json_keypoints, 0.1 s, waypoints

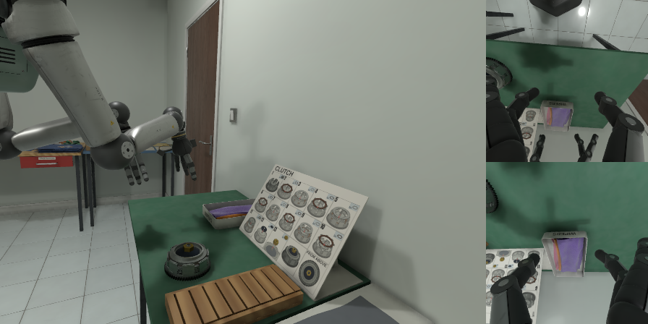R 581 -127 205, 21 -20 -96, 45 89 -9, 89, tips 0 -54 145, 23 102 129, 0 53 147, -23 102 129. L 408 -35 205, 21 -12 -97, 44 90 -1, 89, tips 0 55 145, 23 -102 129, 0 -53 147, -23 -102 130. Base. Camera -81 -857 458, 80 57 -19, 59 -81 7
{"right": {"points": [555.8, -102.8, 319.5, 556.8, -175.4, 209.5, 606.0, -78.6, 200.1], "thumb": [0.0, -54.0, 145.4], "index": [23.0, 102.2, 129.3], "middle": [0.0, 52.7, 146.7], "ring": [-23.0, 102.5, 129.4]}, "left": {"points": [382.4, -20.7, 321.6, 432.3, 13.9, 204.5, 384.2, -84.3, 206.1], "thumb": [0.0, 54.5, 145.1], "index": [23.0, -102.1, 129.4], "middle": [0.0, -52.5, 146.6], "ring": [-23.0, -101.6, 130.2]}, "base": [0.0, 0.0, 0.000]}

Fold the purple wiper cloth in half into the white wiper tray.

{"done": true}
